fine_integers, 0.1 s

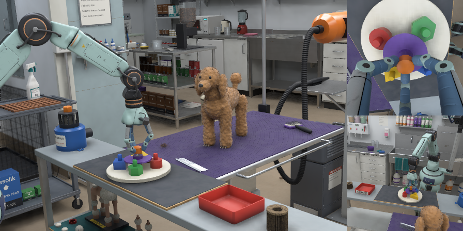R 538 -69 103, 0 1 -100, -91 42 0, 26, tips 0 -21 146, 19 11 146, -18 11 147. Base. Camera 40 -1560 597, 39 89 -24, 91 -41 -5
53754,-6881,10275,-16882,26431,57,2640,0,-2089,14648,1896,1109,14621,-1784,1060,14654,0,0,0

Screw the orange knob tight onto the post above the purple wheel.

53737,-6873,9651,-16876,26425,53,1128,0,-1373,14350,1173,683,14303,-963,462,14249,-7,16,0
